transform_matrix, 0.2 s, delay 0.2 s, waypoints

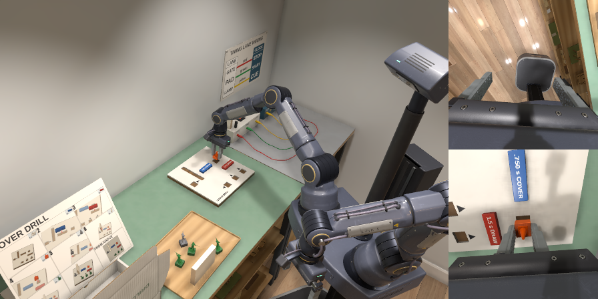R 233 -714 62, 0 0 -100, 49 -87 0, 27. L 408 179 321, 0 0 -100, 0 -100 0, 110. Base. Camera 941 639 1236, -39 -70 -60, -90 42 10
right matrix: 0.869 0.494 0.002 0.233 0.494 -0.869 -0.001 -0.714 0.001 0.001 -1.000 0.062; gripper: 0.027
left matrix: 1.000 0.000 -0.002 0.408 0.000 -1.000 0.001 0.179 -0.002 -0.001 -1.000 0.321; gripper: 0.110
base: 0.000 0.000 0.000

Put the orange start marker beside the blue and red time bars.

right matrix: 0.872 0.490 -0.002 0.235 0.490 -0.872 -0.002 -0.714 -0.003 0.000 -1.000 0.042; gripper: 0.000
left matrix: 1.000 0.000 -0.001 0.408 0.000 -1.000 0.000 0.179 -0.001 0.000 -1.000 0.321
